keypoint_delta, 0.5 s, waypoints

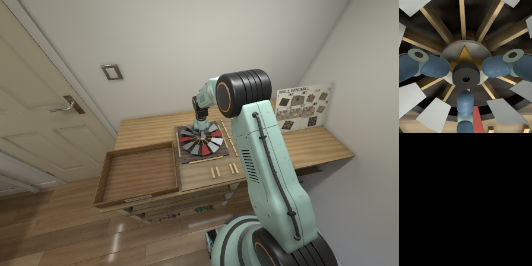R 10 655 530, 1 100 -1, 93 -1 -37, 36, tips 0 -26 133, 23 13 133, -23 13 132. Base. Head -12 50. Camera 1561, 0 77 64, 100 0 0

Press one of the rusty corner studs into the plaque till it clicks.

R501486500504499498496499502t500500500i499500500m500500500 B500500500
